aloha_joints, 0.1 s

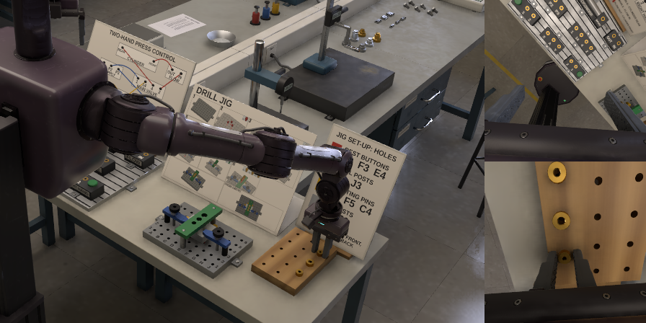R joints 70 53 -101 48 -61 9 93, 505 -514 40, 0 0 -100, 8 100 0, 22. L joints 166 49 -136 124 -83 46 -172, 367 249 454, 0 0 -100, 64 -77 0, 110. Torso joints 874. Base. Camera -858 -992 1274, 73 39 -57, 52 -85 8
[2.900, 0.849, -2.375, 2.158, -1.455, 0.798, -3.006, 1.00, 1.229, 0.933, -1.770, 0.844, -1.073, 0.149, 1.626, 0.20, 0.874, 0.000, 0.000, 0.000]

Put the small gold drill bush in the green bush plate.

[2.900, 0.849, -2.374, 2.158, -1.455, 0.798, -3.006, 1.00, 1.229, 0.934, -1.770, 0.844, -1.073, 0.149, 1.626, 0.08, 0.874, 0.000, 0.000, 0.000]
